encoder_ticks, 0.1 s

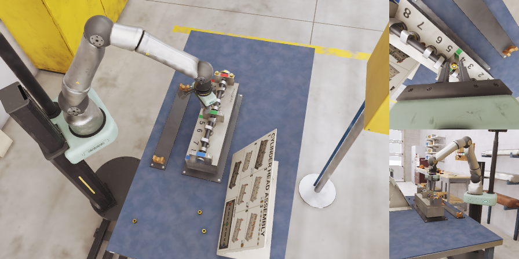R joints 22 27 -16 99 8 55 -38, 465 -297 182, 0 -1 -100, 6 100 -1, 21. Torso joints 575. Base. Camera 64 -971 1347, 23 46 -86, 83 -55 -7
2303,2358,1865,3175,2143,2672,1616,21,575,0,0,2048

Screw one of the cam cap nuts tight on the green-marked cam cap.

2361,2351,1940,3177,2102,2666,1324,21,575,0,0,2048
